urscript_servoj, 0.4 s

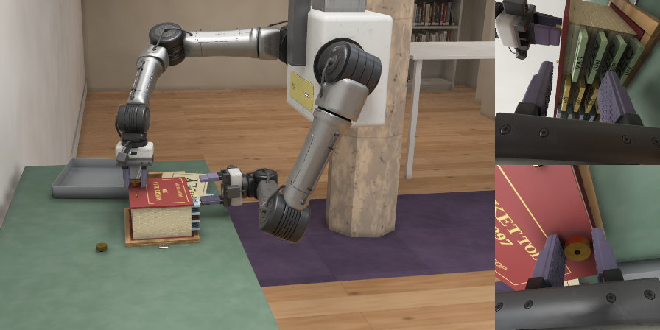R joints 91 21 -119 93 89 -61 -7, 519 -80 919, 0 0 -100, 98 -18 1, 33. L joints 24 4 -97 97 -65 -96 0, 329 -97 879, 100 -3 -3, -3 0 -100, 53. Torso joints 402. Base. Camera 607 1696 1519, -21 -93 -30, -98 21 2
servoj([1.5827, 0.3608, -2.0769, 1.6173, 1.5514, -1.0711, -0.1290]) # right
rq_move(164) # right
servoj([0.4129, 0.0773, -1.6952, 1.6992, -1.1387, -1.6777, 0.0078]) # left
rq_move(112) # left
set_torso([0.402])
set_base([0.000, 0.000, 0.0000])

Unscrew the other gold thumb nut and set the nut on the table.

servoj([1.5815, 0.3636, -2.0726, 1.6170, 1.5539, -1.0738, 0.7798]) # right
servoj([0.4137, 0.0774, -1.6946, 1.7026, -1.1383, -1.6788, 0.0048]) # left
set_torso([0.401])
set_base([0.000, 0.000, -0.0001])
